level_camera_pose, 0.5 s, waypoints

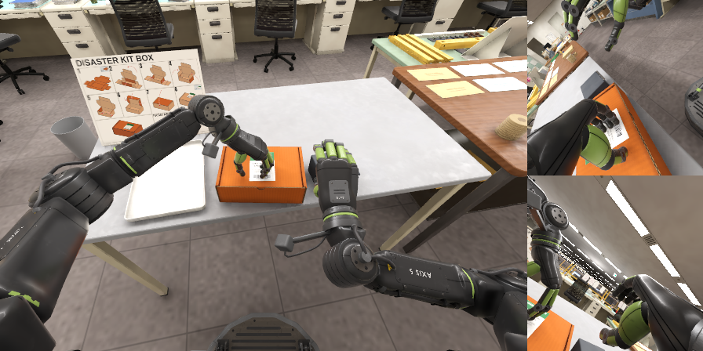R 124 368 337, 3 51 86, -2 -86 52, 60, tips 15 9 124, 21 84 126, 4 84 125, -13 85 122, -28 87 110. L -32 482 412, -5 100 0, -100 -5 -2, 42, tips 15 -19 124, 21 -75 126, 4 -76 126, -13 -74 122, -28 -77 109. Base. Head 0 50. Camera 1362, 0 77 64, 100 0 0
R531592334503551586498414552060t500500500i500500500m500500500r500500500l500500500 L492621353495600500400495498042t500500500i500500500m500500500r500500500l500500500 B500500500 E500500

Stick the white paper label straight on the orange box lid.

R531592334504552585498415552060 L474600354505600503404506473041i500501499m500501500r500501500 B501500500 E501500
